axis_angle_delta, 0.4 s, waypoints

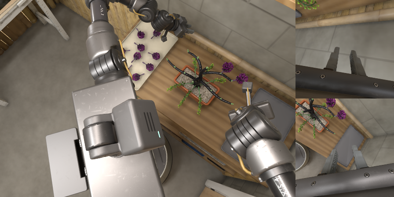R 479 7 1293, 47 28 -84, 88 -6 48, 36. L 490 509 1029, 77 1 -64, -7 100 -6, 27. Base. Camera 136 -67 1983, 4 28 -96, 96 -27 -4

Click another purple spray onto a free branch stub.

right position: 0.0 0.0 0.0
left position: -4.8 8.6 -4.8; rotation: -0.22 0.97 0.04 13.8
base: 0.0 0.0 0.0
